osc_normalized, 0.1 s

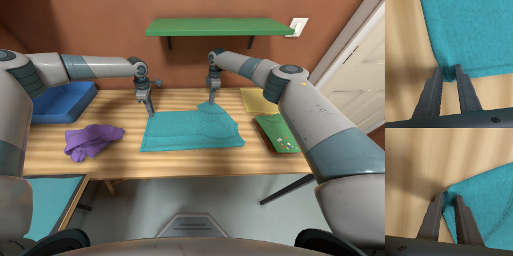R 794 -118 14, 0 0 -100, -100 -5 0, 20. L 683 235 14, 0 0 -100, -100 -4 0, 22. Base. Head 0 49. Camera 133 1 514, 66 0 -75, 0 -100 0

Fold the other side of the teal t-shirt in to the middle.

[-0.009, -0.001, -0.006, 0.001, 0.011, -0.002, 0.75, -0.004, 0.004, -0.005, 0.000, 0.000, 0.000, 0.77, 0.000, 0.000, 0.000, 0.000, 0.000]
